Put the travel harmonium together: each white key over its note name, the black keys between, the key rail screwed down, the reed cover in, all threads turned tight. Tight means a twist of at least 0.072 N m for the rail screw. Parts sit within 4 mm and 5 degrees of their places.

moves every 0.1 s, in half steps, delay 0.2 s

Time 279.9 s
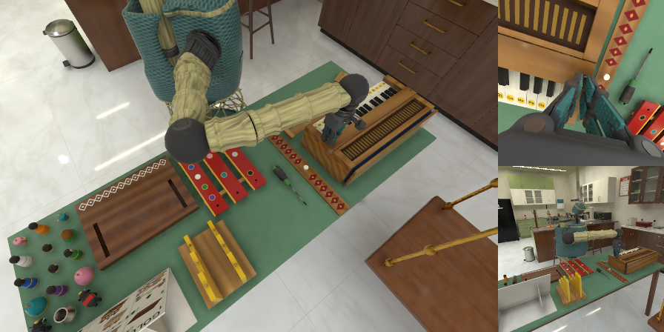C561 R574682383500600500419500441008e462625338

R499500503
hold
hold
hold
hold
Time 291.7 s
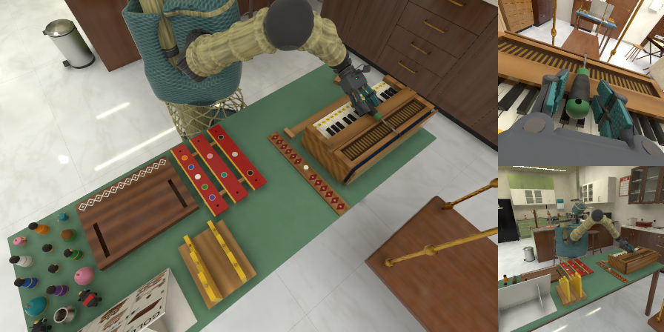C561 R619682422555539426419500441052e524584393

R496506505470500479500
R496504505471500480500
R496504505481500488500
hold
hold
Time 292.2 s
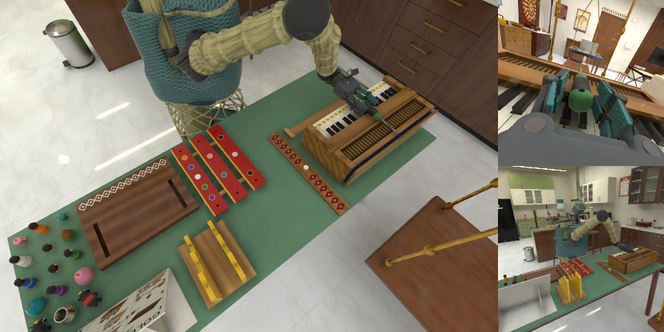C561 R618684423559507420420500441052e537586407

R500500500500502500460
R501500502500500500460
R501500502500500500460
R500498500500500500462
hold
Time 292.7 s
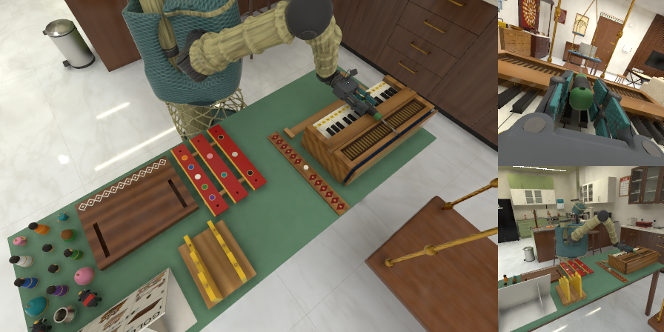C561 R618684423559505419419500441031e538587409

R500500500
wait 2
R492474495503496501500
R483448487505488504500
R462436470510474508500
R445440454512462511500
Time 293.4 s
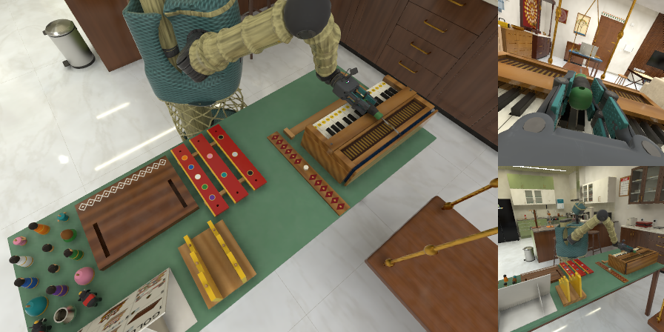C561 R617680422561507421421500439031e536585408

R441450447512458511500
R445460447510460512500
R449466449509462514500e319496396
R454472449509464514500e322510408
R459476450508466514500
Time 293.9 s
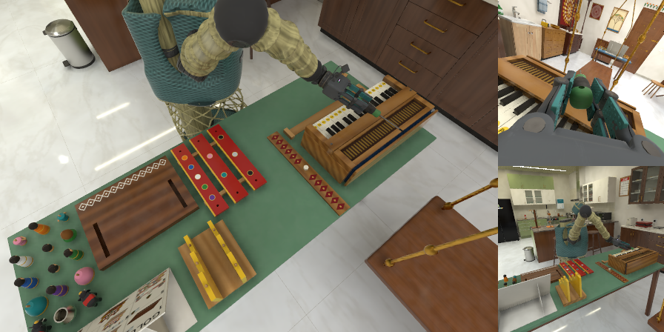C561 R603666410582521447446500416030e496573381

R465478451506468513500
R469482454505470511500e356552437
R479486466504478510500e395570438
R490492480501486506500e435578442
R499494487500490504500e456592440
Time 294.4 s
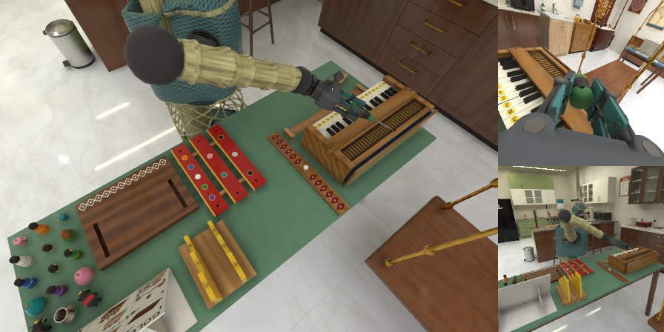C561 R593660397591534476474500403030e452581360

R498492489499490503500e460620433
R494494487501490502500e461642430
R492496484501490502500e463630445
R494494483499490503500e469598465
R494490487499490503500e476578477
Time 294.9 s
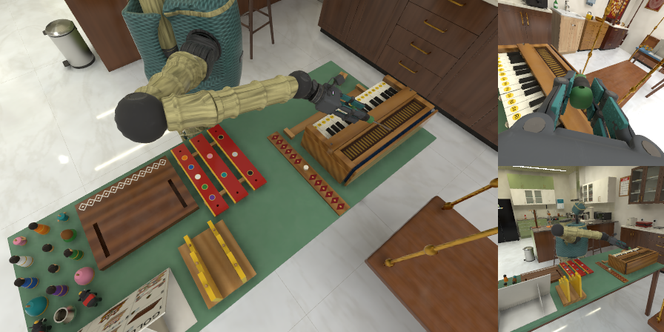C561 R591659392591538485484500401030e438609343

R494492490499490503500e478572481
R494494487501492502500e482570483
R495494484502492503500e484566486
R496492486500490504500e486558490
R494492487499490503500e486550492
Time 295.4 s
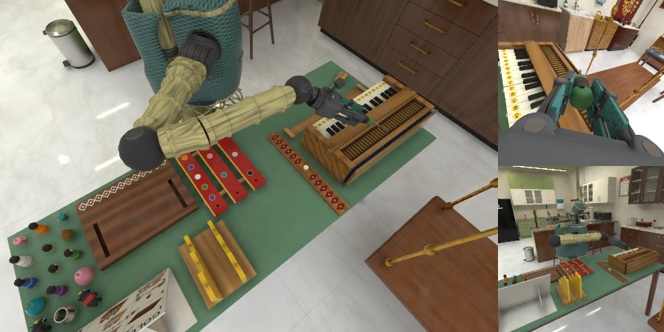C561 R590657388591541493493500400030e431631336

R493490478499484506500e487554494
R496486467499476510500e486562492
R495482458499470513500e492552495
R494482457499468513500e496532498
R494480457499468513500e502510499
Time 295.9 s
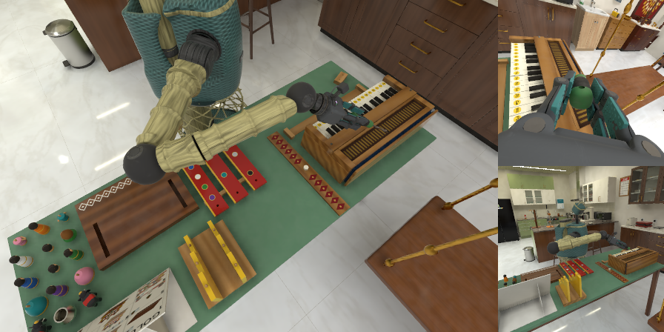C561 R588655381587548508509500400030e427647334

R500478455495464515500e514478500
R507478451492458517500e532454501
R510474451492454517500e544438503
R516472454488448519500
R522470456484440520500
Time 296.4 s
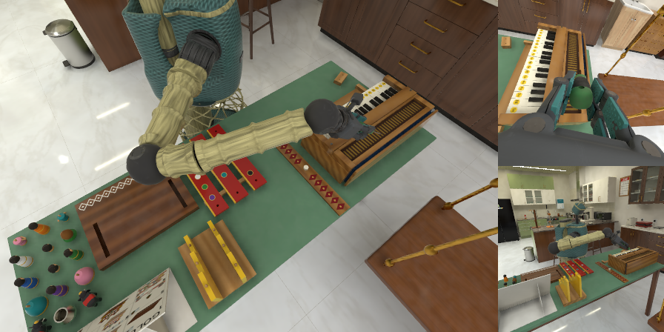C561 R588649368571561535544500410030e430647334

R529468463479434520500
R534468479474428519500
R533466496468426517500
R529470512466424514500
R521472527466424510500
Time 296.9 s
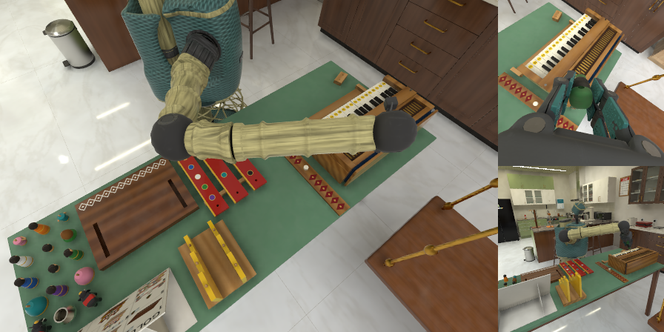C561 R594641357530578555588499452030e455620339

R512476537464424503500e587442549
R498480542464424499500e556444545
R480482543465424496500
R464488541466424491500
R451492542470424486500
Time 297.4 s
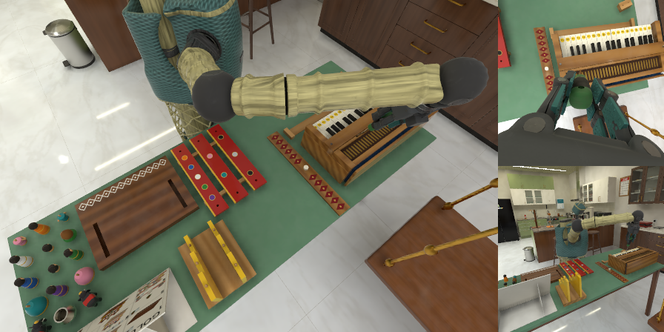C561 R598634366493594534597498523030e482602352

R440494547472424482500
R429500545477424479500
R434514530483436480500
R459528514493464488500
R486528504498486497500
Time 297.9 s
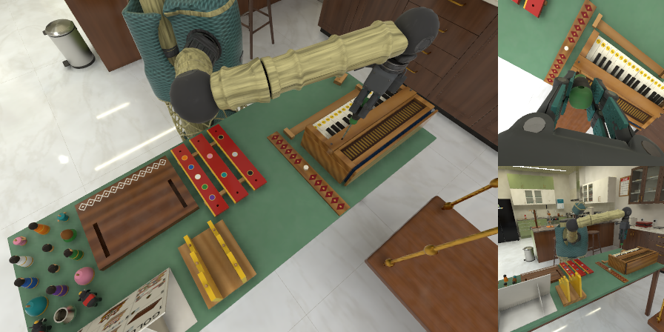C561 R582634377497600502558500582030e470600350

R499516503
hold
hold
hold
hold
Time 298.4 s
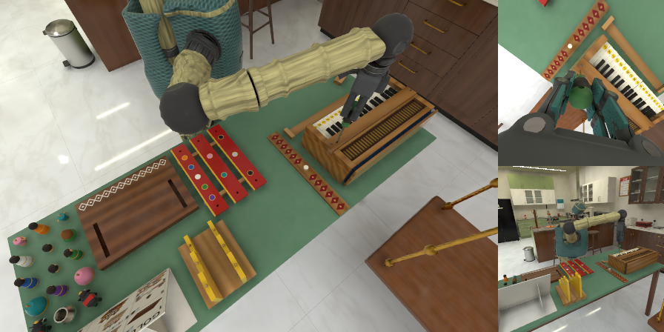C561 R578638378501600500548500588030e464605346

hold
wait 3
R497500502
R493500504
R492502505
R490502506
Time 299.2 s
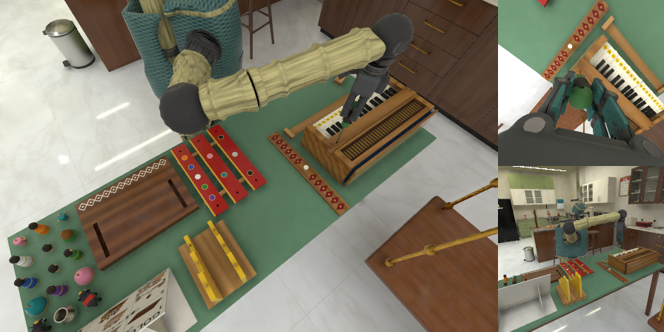C561 R578639378501600500548500588030e464605346

R490504506501500502500
R489504505
R492504505
R495504503
R499506503
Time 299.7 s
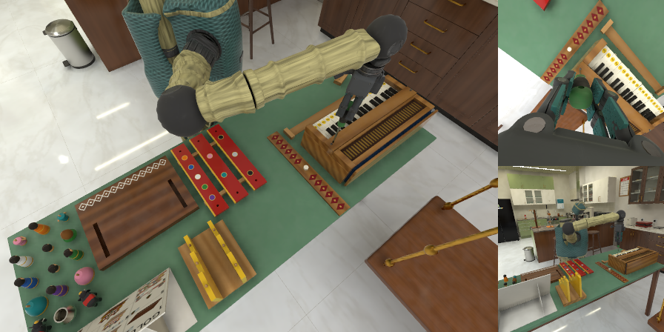C561 R575640379500600500548500588030e462606346

R501508502
R501508502
R499498503
hold
hold
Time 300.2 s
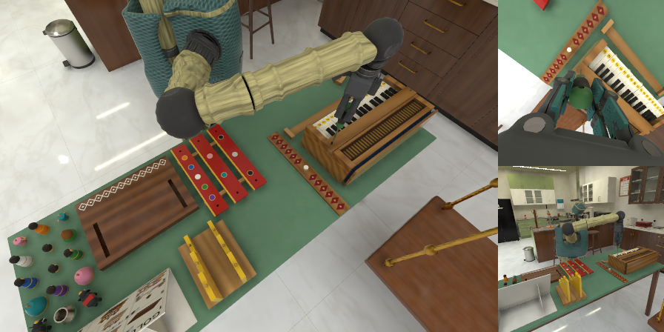C561 R575641380500600500548500588030e461607345

hold
hold
hold
R498500501500506500500
R499500503500520500500
R502500503499554503500
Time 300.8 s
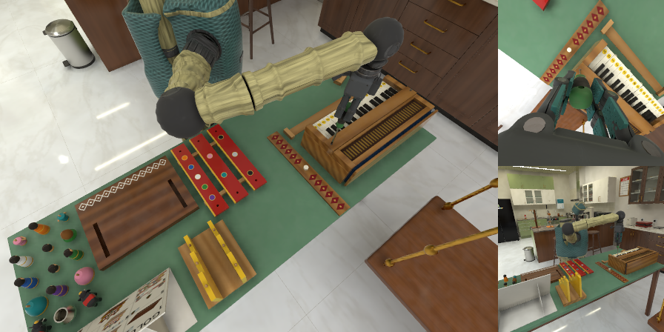C561 R575641380500600500549500587030e461607345

R503502505499586503500
R503502505499602503500
R504502502501604502500
R506502501501604502500
R506500501499604503500
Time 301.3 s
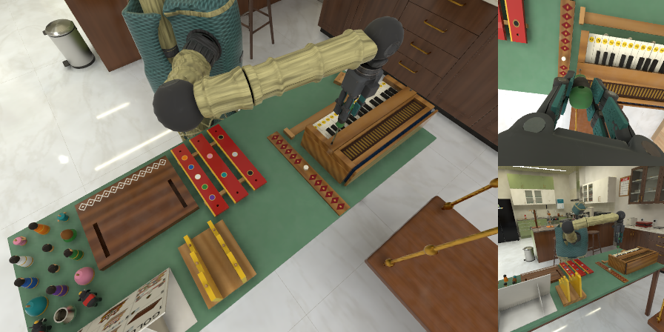C561 R576642380501600500593499537030e461603347

R506502501499604503500
R504502500499606503500
R503502498499606503500
R502502499499604503500
R501502497499604503500
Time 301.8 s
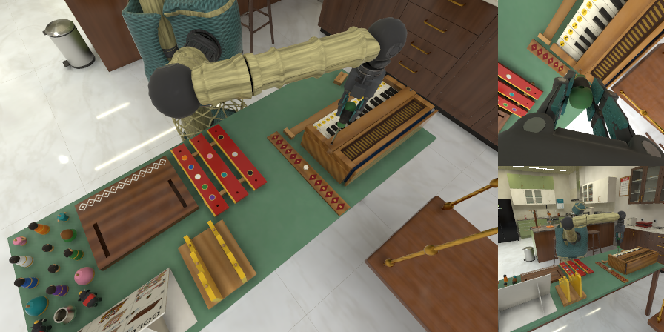C561 R577642380501600500581499441030e460596351

R501502497499608503500
R500502496501610502500
R500502496501610502500
R498502497501610502500
R498502497499610503500
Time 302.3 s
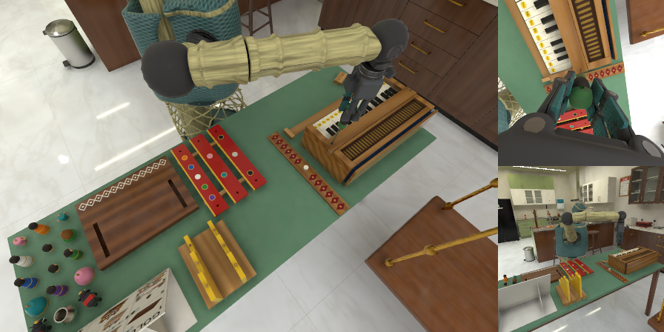C561 R578642379501600500492500400030e459586357

R496502498499610503500
R496502498499610503500
R494502499499608503500e498442553
R494502499499608503500
R494502501498610504500
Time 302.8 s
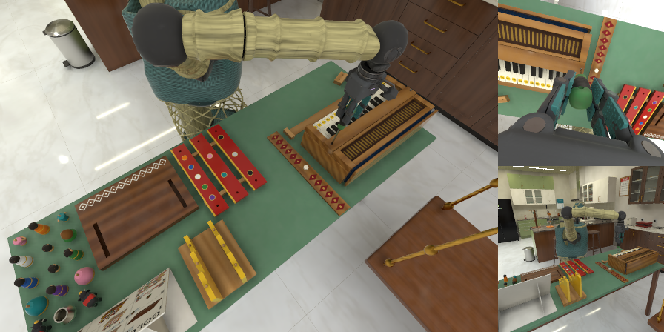C561 R577642377501600501410501457030e457574366

R494502501498610504500
R492502503498610504500
R493502504498610504500
R495500503499584503500
R498500501499540503500
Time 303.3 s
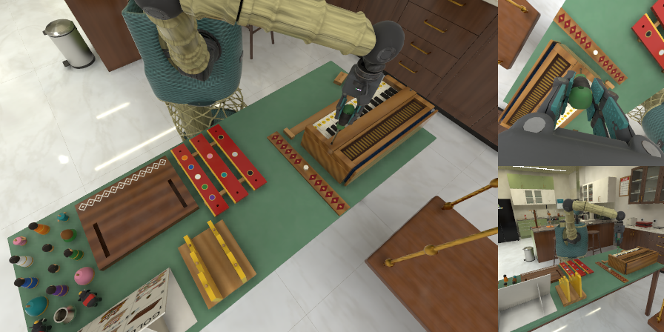C561 R575642378501600500418501557030e458559384

hold
hold
R499500503
R499496503e502506492
R499490503e494522468
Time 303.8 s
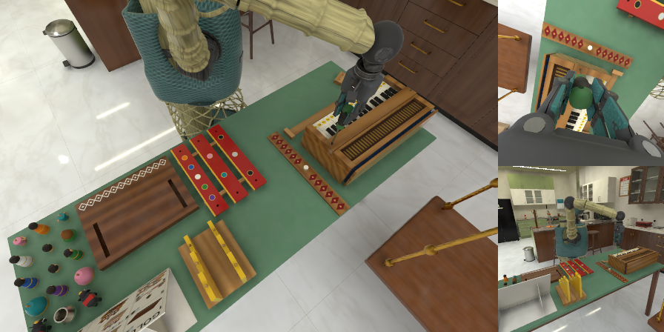C561 R575642378501600500437500578030e459553392

R500488500501472502500e488538444
R502494496501426502500e489552426
R505500497500394500500
R506500499502384499500
R506498501502386499500
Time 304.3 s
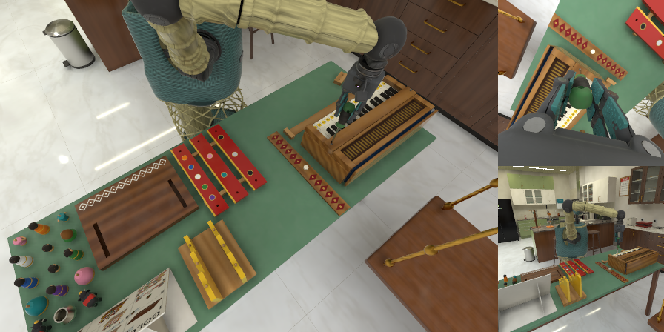C561 R575640377500600500413500550030e457560381

R507500503500388500500
R507500503500388500500
R508500505502388499500
R505500504502390499500
R503500505500390500500
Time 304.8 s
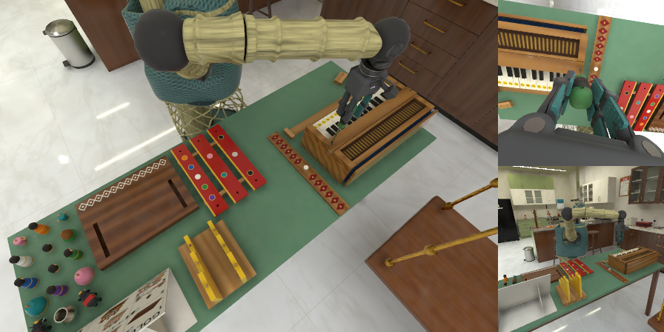C561 R577640377500600500416500446030e457576365

R503498508500390500500
R501498509500392500500
R500500507502392499500
R500500507502394499500
R498500508500394500500
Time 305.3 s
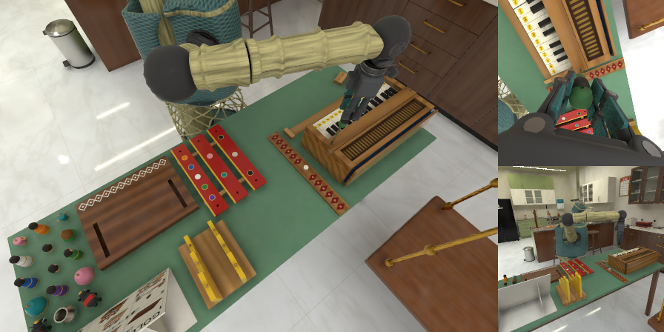C561 R578640379500600499505499400030e460588356

R495498508500394500500
R497498507500394500500
R495498503500394500500
R495500503501394502500
R495500503500394500500
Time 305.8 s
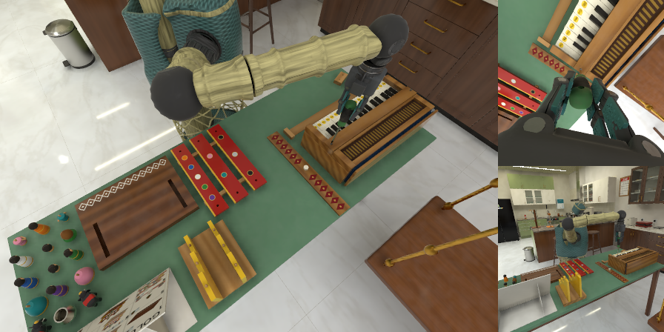C561 R577640380500600500587500451030e461597350

R495500503500396500500
R494498501500398500500
R494498499500400500500
R494498499500402500500
R497500499501434502500
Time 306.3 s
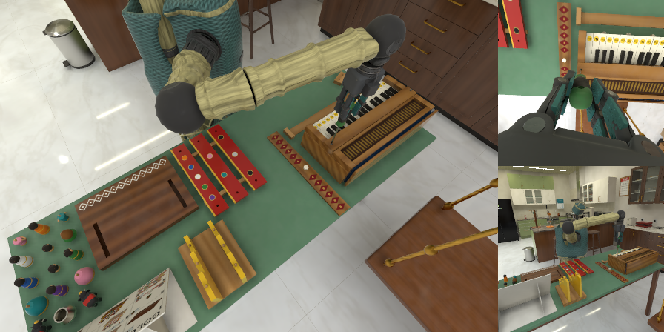C561 R576640380500600500588500547030e462604346

R498500501500474500500
hold
hold
R503498501
R506498501
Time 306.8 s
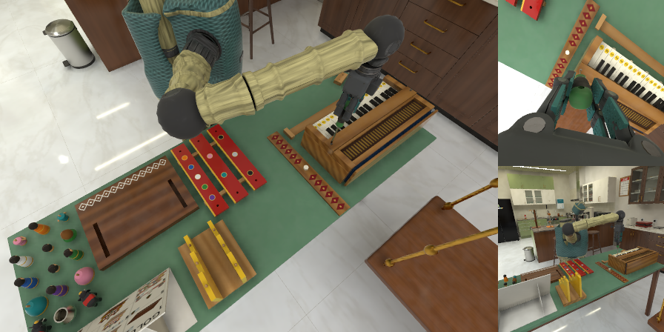C561 R575640380500600500564500577030e462607345

R504506502
R499514503
R499510503500506500500
R501504502501520502500
R504504502501554502500
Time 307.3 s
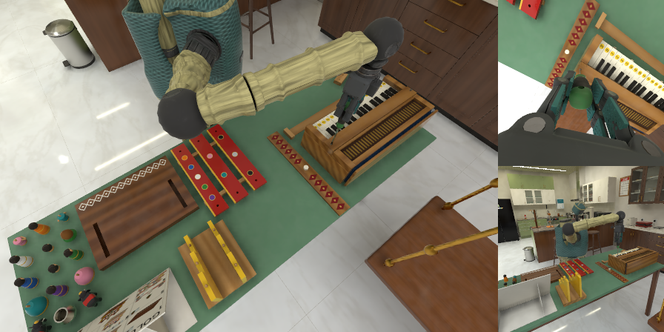C561 R575642380501600499564500577030e462608345

R503504505501588502500
R505504504500602500500
R506504501500606500500
R506504501501606502500
R504504500500606500500
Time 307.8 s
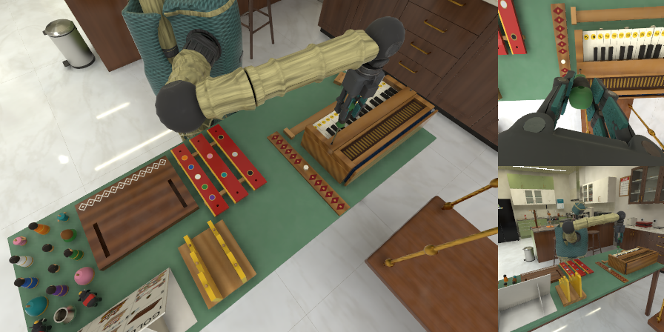C561 R576642381500600499598500519030e462604347

R504504500500606500500
R505504497501606502500
R505504497501606502500
R502504496501606502500
R501504497500606500500
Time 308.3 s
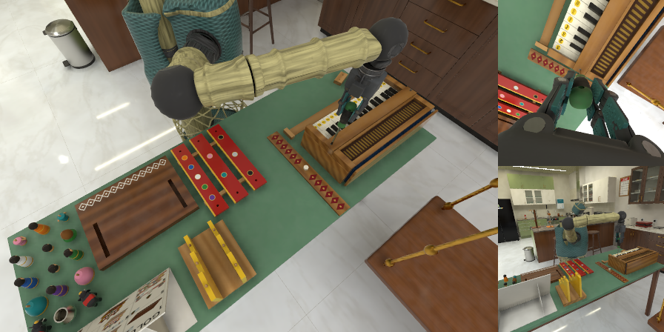C561 R578642380500600500569500428030e462597351

R501504497501608502500
R500504496501610502500
R500504496501612502500
R498504497501612502500
R496504498501610502500
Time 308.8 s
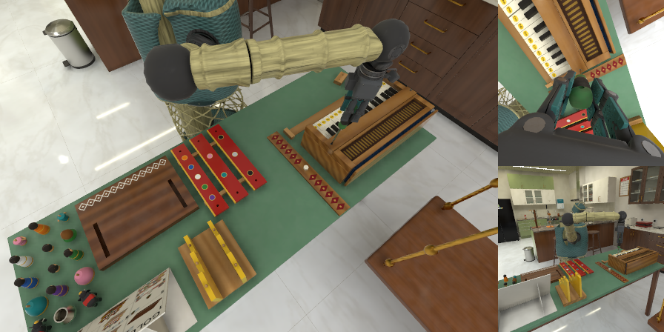C561 R578642378500600499474499403030e460588356

R496504498500610500500
R494504499500612500500
R494504499500612500500
R494504499500612500500
R494504501500614500500
